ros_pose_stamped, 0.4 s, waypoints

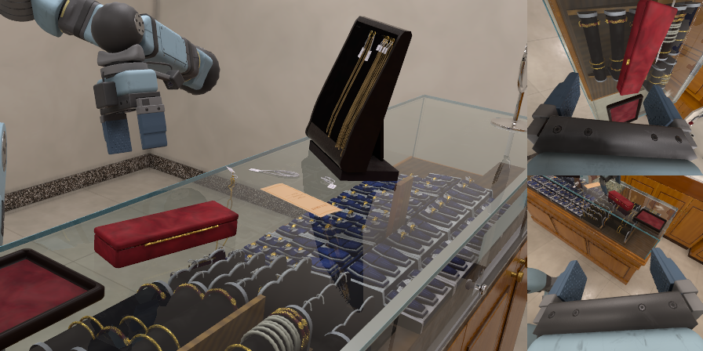R 481 -93 271, 23 92 -32, 94 -12 32, 94. L 602 531 123, 31 18 -93, 80 47 36, 94. Camera 1540 513 421, -92 22 -34, 19 98 10
right_pose: {position: {x: 0.4809, y: -0.0929, z: 0.2710}, orientation: {x: -0.546, y: -0.603, z: -0.513, w: 0.275}}
right_gripper: {position: 0.0940}
left_pose: {position: {x: 0.6022, y: 0.5305, z: 0.1232}, orientation: {x: 0.488, y: 0.853, z: 0.159, w: 0.092}}
left_gripper: {position: 0.0940}

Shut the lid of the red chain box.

finished: true
